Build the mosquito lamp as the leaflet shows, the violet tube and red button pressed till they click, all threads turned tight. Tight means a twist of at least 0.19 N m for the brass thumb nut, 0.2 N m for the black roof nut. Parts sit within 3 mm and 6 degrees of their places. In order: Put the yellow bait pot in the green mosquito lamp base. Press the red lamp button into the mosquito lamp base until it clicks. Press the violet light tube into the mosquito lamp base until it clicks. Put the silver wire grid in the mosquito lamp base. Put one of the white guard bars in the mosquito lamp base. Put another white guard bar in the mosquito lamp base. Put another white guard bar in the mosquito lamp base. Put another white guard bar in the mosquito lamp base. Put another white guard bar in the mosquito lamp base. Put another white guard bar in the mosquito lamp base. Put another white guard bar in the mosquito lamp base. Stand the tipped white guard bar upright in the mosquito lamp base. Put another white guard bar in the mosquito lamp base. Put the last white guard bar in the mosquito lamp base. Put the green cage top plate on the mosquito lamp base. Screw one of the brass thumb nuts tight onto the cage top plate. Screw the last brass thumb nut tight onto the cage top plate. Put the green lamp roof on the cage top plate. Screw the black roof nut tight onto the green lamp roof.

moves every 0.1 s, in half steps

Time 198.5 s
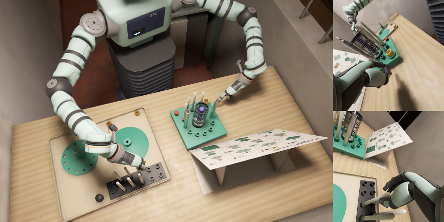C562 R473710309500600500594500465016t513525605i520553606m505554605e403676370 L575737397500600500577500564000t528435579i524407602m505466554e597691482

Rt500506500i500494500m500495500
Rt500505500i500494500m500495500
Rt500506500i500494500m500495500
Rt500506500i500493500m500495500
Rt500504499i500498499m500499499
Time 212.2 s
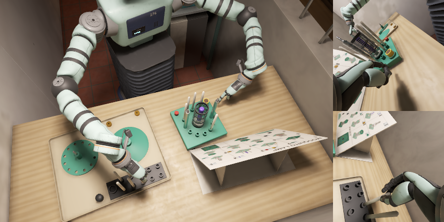C562 R477710300500600500576500435005t513529605i521546606m506548606e410671368 L575737397500600500577500564000t528435579i524407602m505466554e597691482

R499498502t500502499i499498499m500498499
Rt500504499
R499484504t500505499m500497499
R499460504e509478499
R507438509500504500500
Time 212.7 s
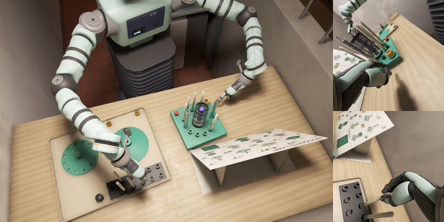C562 R478705300500600500576500435003t513530605i520544605m506548606e410669368 L575737397500600500577500564000t528435579i524407602m505466554e597691482

R522422521500508500500t500503499
R543428535500516500500
R561444548500524500500
R573458558500526500500
R576462560500528500500
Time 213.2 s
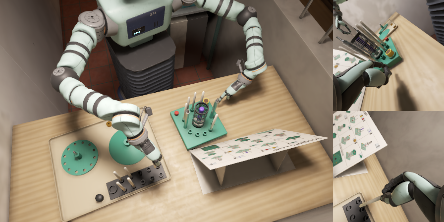C562 R493689311500600500562500421003t513531604i520545605m506548606e415659369 L575737397500600500577500564000t528435579i524407602m505466554e597691482

R576464560500528500500
R576464561501528498500
R576464561501530498500
R576466560500530500500e582460515
R574466559500528500500
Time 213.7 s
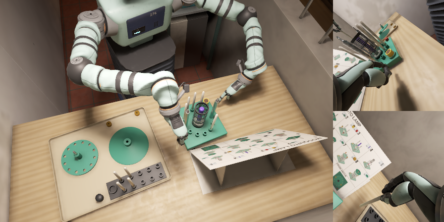C562 R514681327500600500538500407003t513531604i520545605m506548606e432649371 L575737397500600500577500564000t528435579i524407602m505466554e597691482

R574464559500528500500
R574464559500530500500
R574466561498530499500
R574476561498528499500t498502499
R571494557501528498500
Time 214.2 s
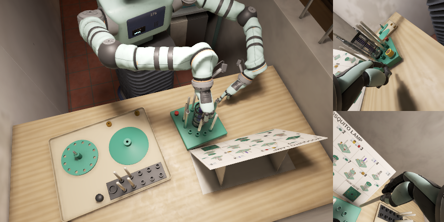C562 R536673343500600500511500401004t513530604i520545605m506548606e457641381 L575737397500600500577500564000t528435579i524407602m505466554e597691482

R559520549501524498500
R543550535500516500500
R522564521498508499500
R505562508498504499500
R499550504
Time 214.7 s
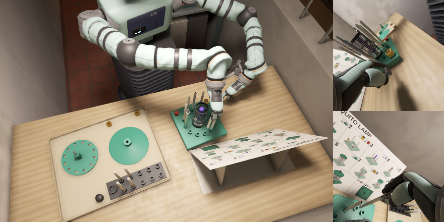C562 R545688349500600500499500400004t512530604i520545605m506548606e470647388 L575737397500600500577500564000t528435579i524407602m505466554e597691482

R497536503
R495518502
R495506502
hold
hold
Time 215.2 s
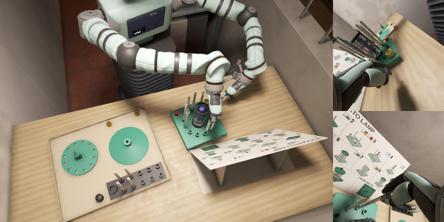C562 R545692350500600500500500400004t512530604i520545605m506548606e470649386 L575737397500600500577500564000t528435579i524407602m505466554e597691482

hold
hold
hold
R494496500
hold
hold
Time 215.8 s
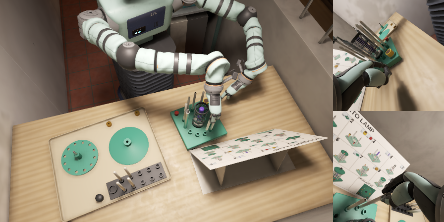C562 R545692349500600500500500400004t512530604i520545605m506548606e470649386 L575737397500600500577500564000t528435579i524407602m505466554e597691482

hold
R497514509t500503499m500496498
R496530518501500498500
R497528514
R496520505
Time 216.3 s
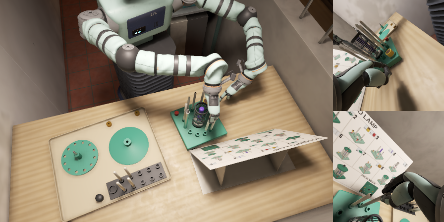C562 R545697352500600500500500400004t513530604i520545605m506547606e469651385 L575737397500600500577500564000t528435579i524407602m505466554e597691482

R497514501
R500508500501500503500
R511504493505500510500
R519502488509498516500
R519502490510488514500
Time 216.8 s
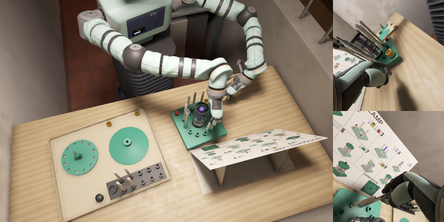C562 R547700350493600504500504400004t513530604i520545605m506547605e477655390 L575737397500600500577500564000t528435579i524407602m505466554e597691482

R513502494509472510500
R503502497510438502500
R496502501513406494500e427500431
R491498501514392490500
R492496504514388490500
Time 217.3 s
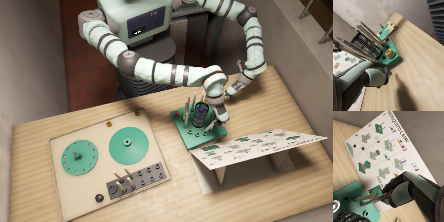C562 R549701349487599508561514422004t513530604i520545605m506547605e468658382 L575737397500600500577500564000t528435579i524407602m505466554e597691482

R495498502514388490500
R492498497513394488500
R470498489512434472500
R450498484513486464500
R460496488509546482500
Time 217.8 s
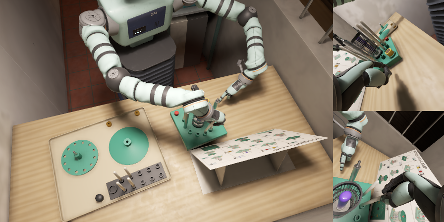C562 R545701347501599512598502480004t513530604i520545605m506547605e454669374 L576737397500600500577500564000t528435579i524407602m505466554e597691482

R485498495506592506500e479464493
R504500501507608517500e527442514
R508500501504612518500
R507498498501612520500
R503498499500606519500
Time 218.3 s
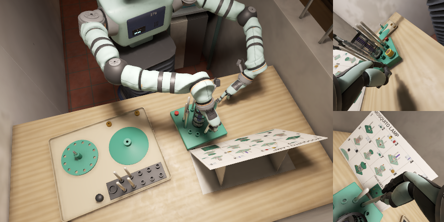C562 R544702346501599515538514408004t513530604i520545605m506547605e461657378 L576737397500600500577500564000t528435579i524407602m505466554e597691482

R498496510491576512500
R496494522483542507500
R495496526480518503500
R495498526483506500500
R494500517489500500500
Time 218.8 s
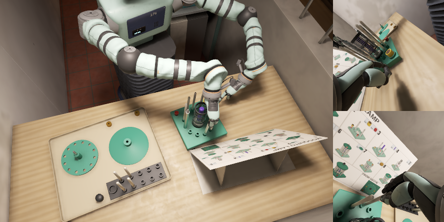C562 R545701349501600503499503400004t513530604i520545605m506547605e470653385 L575737397500600500577500564000t528435579i524407602m505466554e597691482

hold
R497500501
hold
Rt500505499i500499500
R497502501t500509498i500497499m499495498
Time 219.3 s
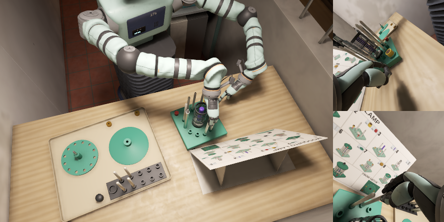C562 R545701351500600500499500400003t513530604i520544605m506547605e469653385 L575737397500600500577500564000t528435579i524407602m505466554e597691482

R497506501t501510497m499494498
R496506501i499497499
Rt499508497
Rm500493497
hold
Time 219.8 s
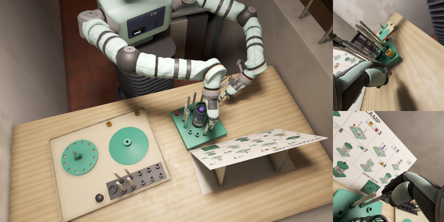C562 R544702351500600500499500400000t514532604i519542604m506547605e469653385 L575737397500600500577500564000t528435579i524407602m505466554e597691482

R497498501502498501500t499507498i500499499m500494497
R497480501502486501500t498505499i500501500m499495498
R496462499500476500500t498504499
R495460496501478498500t498504499i500501501m499496499
R496472494501484498500t498503499
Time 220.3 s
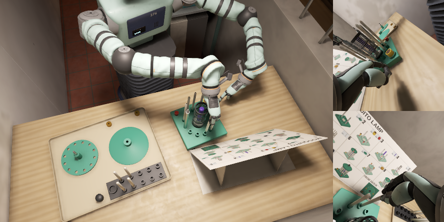C562 R544696350500600501514501401002t513531604i519544605m505548606e466651383 L575737397500600500577500564000t528435579i524407602m505466554e597691482

R497484497500490500500
Rt499503499
Rm500496498
hold
R497500503t499503499i500501500m500497498
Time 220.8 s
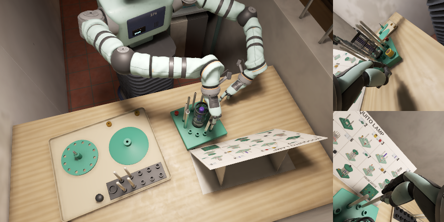C562 R545695349500600501517501401003t513530605i519544605m505547606e465651382 L575737397500600500577500564000t528435579i524407602m505466554e597691482

R496512505
R495524507
R496524505
R495520502
R496514501
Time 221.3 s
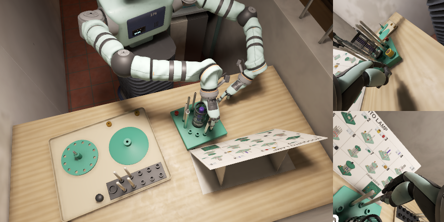C562 R544701350500600500517500401003t513530604i519544605m505548606e465653382 L575737397500600500577500564000t528435579i524407602m505466554e597691482

R498508499
R510504495505500508500
R520504490508498518500
R520504490509488516500
R513504494509472510500
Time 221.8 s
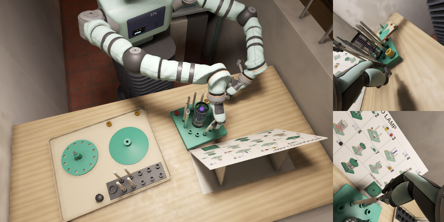C562 R549703348489599506523509403003t513530604i519544605m505547605e474657388 L576737397500600500577500564000t528435579i524407602m505466554e597691482

R504502499510438502500
R501500504513406494500e450514456
R496498505514392490500
R494498506514388490500
R494496506514390490500
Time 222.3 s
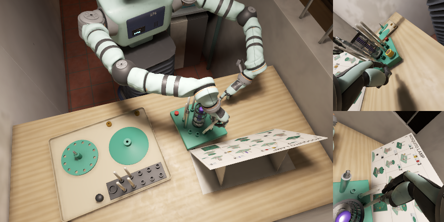C562 R549703349487599507590515460003t513530604i519544605m505547605e464663380 L575737397500600500577500564000t528435579i524407602m505466554e597691482

R491496501514396490500
R472500494513434475500
R453500489513482464500
R458496487507540479500
R483498494507588505500
